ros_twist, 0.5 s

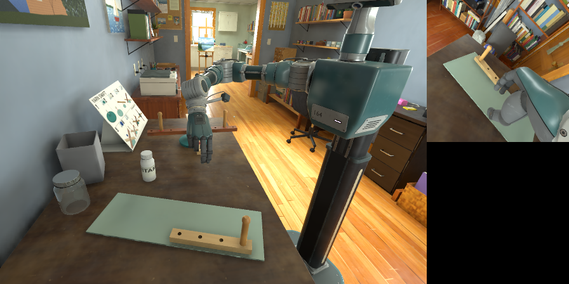R 489 -98 962, 0 5 -100, 21 98 5, 39, tips 15 20 124, 21 74 125, 4 74 125, -11 43 56, -22 42 51. Base. Camera 712 452 1318, -37 -81 -46, -91 40 3

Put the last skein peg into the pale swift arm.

twist: {linear: {x: -0.024, y: 0.232, z: -0.020}, angular: {x: 0.01, y: -0.02, z: 0.53}}
gripper: {position: 0.039}
thumb: {thumb_x: 0.000, thumb_y: 0.000, thumb_z: 0.000}
index: {index_x: 0.000, index_y: 0.000, index_z: 0.000}
middle: {middle_x: 0.000, middle_y: 0.000, middle_z: 0.000}
ring: {ring_x: 0.000, ring_y: 0.000, ring_z: 0.000}
little: {little_x: 0.000, little_y: 0.000, little_z: 0.000}
cmd_vel: {linear: {x: 0.000, y: 0.000}, angular: {z: 0.000}}
